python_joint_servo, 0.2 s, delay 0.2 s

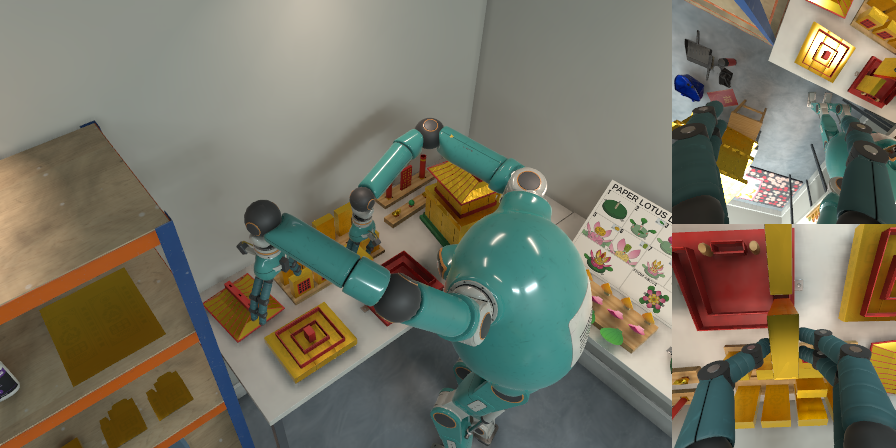R joints 114 36 -92 96 102 -73 12, 441 16 930, 0 2 -100, 36 93 2, 25, tips 0 -21 145, 12 21 146, -12 21 146. L joints 3 142 17 65 -42 108 -93, 389 468 1274, 0 0 -100, 0 -100 0, 126, tips 0 75 145, 12 -74 147, -12 -74 147. Torso joints 456. Base. Camera -178 1034 2268, 40 -58 -71, -85 -53 -5
right.servo_j([1.996, 0.628, -1.602, 1.673, 1.784, -1.271, 0.206])
right.gripper.move(0.025)
right.move_thumb(0.000, -0.021, 0.145)
right.move_index(0.012, 0.021, 0.146)
right.move_middle(-0.012, 0.021, 0.146)
left.servo_j([0.044, 2.476, 0.298, 1.126, -0.740, 1.881, -1.618])
left.gripper.move(0.126)
left.move_thumb(0.000, 0.075, 0.145)
left.move_index(0.012, -0.074, 0.147)
left.move_middle(-0.012, -0.074, 0.147)
torso.move(0.456)
base.move(0.000, 0.000, 0.000)

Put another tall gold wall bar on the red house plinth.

right.servo_j([1.961, 0.609, -1.625, 1.678, 1.736, -1.235, 0.239])
right.gripper.move(0.010)
right.move_thumb(0.000, -0.012, 0.142)
right.move_index(0.012, 0.014, 0.144)
right.move_middle(-0.012, 0.014, 0.145)
left.servo_j([0.050, 2.476, 0.298, 1.123, -0.741, 1.885, -1.618])
